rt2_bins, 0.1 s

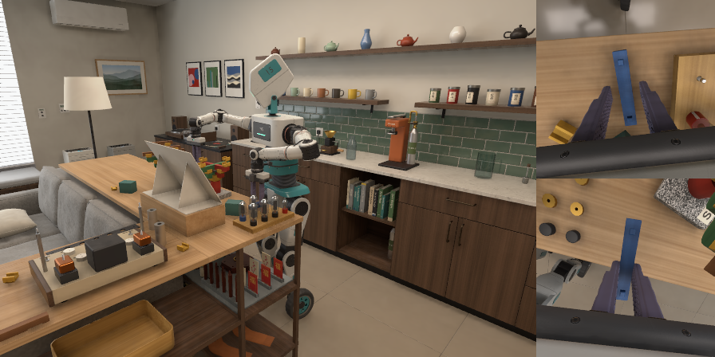R 430 -340 141, 0 0 -100, 36 -93 0, 19. L 316 248 36, 0 0 -100, -31 95 0, 43. Base. Camera 1136 1720 661, -49 -82 -28, -86 52 0

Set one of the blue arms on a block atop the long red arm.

0 128 128 128 128 128 128 238 128 128 126 128 128 128 169 128 128 128
